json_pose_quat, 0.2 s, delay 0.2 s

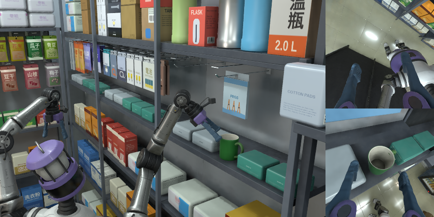R 346 -552 1610, 7 -71 -70, -100 -9 0, 100. L 409 260 1508, 0 0 -100, 0 -100 0, 100. Camera -915 -602 2073, 94 21 -27, 22 -98 0
{"right": {"position": [0.346, -0.552, 1.610], "rotation": [0.262, 0.681, -0.620, 0.289], "gripper": 0.100}, "left": {"position": [0.409, 0.260, 1.508], "rotation": [0.001, 1.000, 0.000, 0.000], "gripper": 0.100}}

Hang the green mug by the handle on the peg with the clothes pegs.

{"right": {"position": [0.348, -0.564, 1.600]}}
